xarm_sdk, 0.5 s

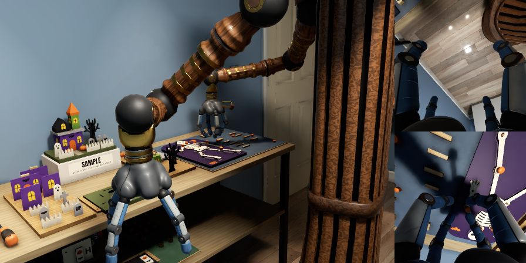R 598 -352 77, 0 0 -100, 65 76 0, 47, tips 0 -34 179, 32 0 179, 0 33 179, -32 0 179. L 217 619 127, 0 0 -100, 0 -100 0, 195, tips 0 110 179, 110 0 179, 0 -110 179, -110 0 179. Base. Camera -286 1164 559, 52 -81 -26, -85 -53 -4
right.set_servo_cartesian([598.1, -352.5, 77.4, -180.0, 0.0, 139.8])
right.set_gripper_position(205)
right.move_thumb(0.0, -34.1, 179.4)
right.move_index(32.2, 0.0, 179.0)
right.move_middle(0.0, 32.5, 179.3)
right.move_ring(-32.4, -0.3, 179.2)
left.set_servo_cartesian([217.1, 618.6, 126.6, 179.9, 0.2, 0.0])
left.set_gripper_position(850)
left.move_thumb(0.0, 109.7, 178.8)
left.move_index(109.7, 0.0, 178.8)
left.move_middle(0.0, -109.8, 178.8)
left.move_ring(-109.8, 0.0, 178.8)
base.move(0.0, 0.0, 0.0)

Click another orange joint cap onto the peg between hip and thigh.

right.set_servo_cartesian([614.0, -429.2, 88.7, -180.0, 0.0, 139.8])
right.set_gripper_position(306)
right.move_thumb(0.0, -45.2, 178.5)
right.move_index(44.4, 0.0, 178.8)
right.move_middle(0.0, 44.7, 179.0)
right.move_ring(-44.7, -0.3, 179.0)
left.set_servo_cartesian([216.9, 617.8, 127.2, 180.0, 0.1, 0.0])
base.move(0.0, -0.1, 0.0)
